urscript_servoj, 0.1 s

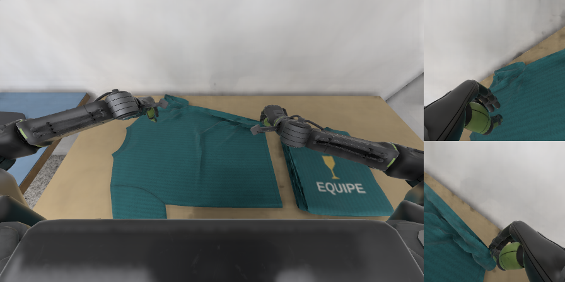R joints 57 62 -79 127 10 -67 81, 488 -220 79, 35 -1 -94, 94 0 35, 0, tips 15 50 120, 19 59 126, 3 57 126, -12 51 122, -28 53 109. L joints 70 59 -82 118 36 -72 74, 506 245 89, 10 1 -99, -99 -13 -10, 11, tips 15 -34 124, 21 -60 125, 4 -60 125, -12 -60 121, -27 -63 109. Torso joints 392. Base. Head 0 57. Camera 92 0 547, 54 0 -84, 0 -100 0
servoj([0.9899, 1.0774, -1.3798, 2.2228, 0.1692, -1.1688, 1.4061]) # right
rq_move(255) # right
set_thumb([0.015, 0.050, 0.120]) # right
set_index([0.019, 0.059, 0.126]) # right
set_middle([0.003, 0.057, 0.126]) # right
set_ring([-0.012, 0.051, 0.122]) # right
set_little([-0.028, 0.053, 0.109]) # right
servoj([1.2282, 1.0363, -1.4266, 2.0603, 0.6313, -1.2493, 1.2915]) # left
rq_move(225) # left
set_thumb([0.015, -0.034, 0.124]) # left
set_index([0.021, -0.060, 0.125]) # left
set_middle([0.004, -0.060, 0.125]) # left
set_ring([-0.012, -0.060, 0.121]) # left
set_little([-0.027, -0.063, 0.109]) # left
set_torso([0.392])
set_base([0.000, 0.000, 0.0000])
set_head([0.0005, 1.0014])

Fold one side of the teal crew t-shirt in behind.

servoj([1.0136, 1.0685, -1.3711, 2.2021, 0.2214, -1.1657, 1.3775]) # right
set_thumb([0.021, 0.076, 0.104]) # right
set_index([0.019, 0.036, 0.115]) # right
set_middle([0.005, 0.045, 0.120]) # right
servoj([1.2472, 0.9708, -1.4057, 1.9793, 0.6434, -1.3291, 1.3363]) # left
rq_move(213) # left
set_thumb([0.015, -0.032, 0.124]) # left
set_index([0.021, -0.062, 0.125]) # left
set_middle([0.004, -0.062, 0.125]) # left
set_ring([-0.012, -0.064, 0.121]) # left
set_little([-0.027, -0.066, 0.109]) # left
set_base([0.000, 0.000, -0.0002])
set_head([-0.0006, 1.0014])
